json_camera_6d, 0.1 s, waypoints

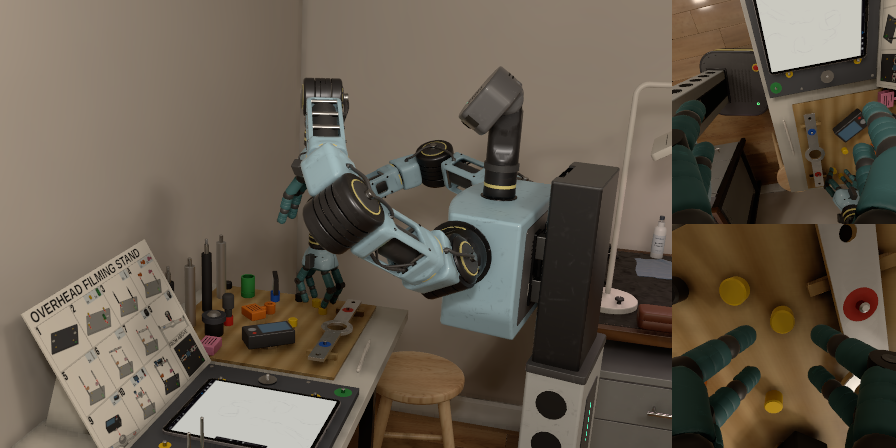R -41 180 2007, -3 96 29, 81 20 -55, 39, tips 19 -28 131, 19 28 131, -19 28 131, -19 -28 131. L -30 -7 1475, -3 95 30, -89 -16 43, 112, tips 19 66 131, 19 -66 131, -19 -66 131, -19 66 131. Base. Camera 820, 4 -96 -29
{"right": {"position": [-0.041, 0.180, 2.007], "rotation": [0.580, -0.221, 0.784, 0.814, 0.198, -0.546], "gripper": 0.039, "thumb": [0.019, -0.028, 0.131], "index": [0.019, 0.028, 0.131], "middle": [-0.019, 0.028, 0.131], "ring": [-0.019, -0.028, 0.131]}, "left": {"position": [-0.030, -0.007, 1.475], "rotation": [-0.456, 0.249, -0.854, -0.889, -0.162, 0.428], "gripper": 0.112, "thumb": [0.019, 0.066, 0.131], "index": [0.019, -0.066, 0.131], "middle": [-0.019, -0.066, 0.131], "ring": [-0.019, 0.066, 0.131]}, "base": [0.000, 0.000, 0.000]}

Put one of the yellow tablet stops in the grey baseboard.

{"right": {"position": [-0.042, 0.189, 2.010], "rotation": [0.586, -0.217, 0.780, 0.809, 0.196, -0.554], "gripper": 0.040, "thumb": [0.019, -0.028, 0.131], "index": [0.019, 0.029, 0.131], "middle": [-0.019, 0.029, 0.131], "ring": [-0.019, -0.029, 0.131]}, "left": {"position": [-0.030, -0.007, 1.475], "rotation": [-0.464, 0.247, -0.851, -0.885, -0.165, 0.435], "gripper": 0.112, "thumb": [0.019, 0.066, 0.131], "index": [0.019, -0.066, 0.131], "middle": [-0.019, -0.066, 0.131], "ring": [-0.019, 0.066, 0.131]}, "base": [0.000, 0.000, 0.000]}
